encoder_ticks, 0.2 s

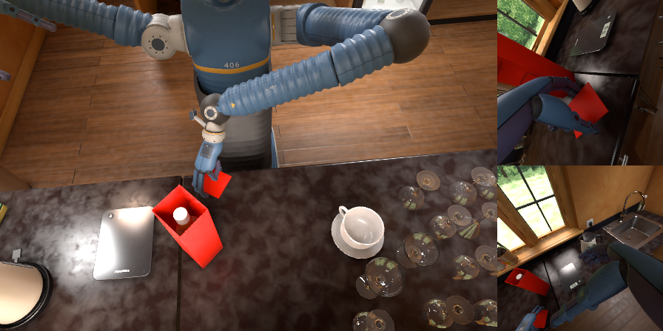R joints 23 113 36 114 -69 82 -72, 490 -407 530, 42 61 -67, 63 -73 -26, 116, tips 15 -27 139, 23 111 142, 6 111 142, -11 111 137. L joints 132 21 -112 124 73 -61 78, 568 -87 70, 4 12 -99, -86 51 3, 81, tips 15 -12 148, 27 -108 141, 7 -109 148, -9 -24 71. Torso joints 232. Camera 1055 21 956, -50 0 -87, 8 100 -4
2313,3332,2457,3349,1261,2986,1224,116,15,-27,139,23,111,142,6,111,142,-11,111,137,3549,2285,777,3461,2874,1357,2934,81,15,-12,148,27,-108,141,7,-109,148,-9,-24,71,232

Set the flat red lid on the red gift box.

2312,3333,2457,3348,1261,2986,1223,116,15,-27,139,23,111,142,6,111,142,-11,111,137,3583,2299,807,3434,2950,1358,2856,67,15,-16,148,26,-104,142,7,-108,148,-9,-24,71,231
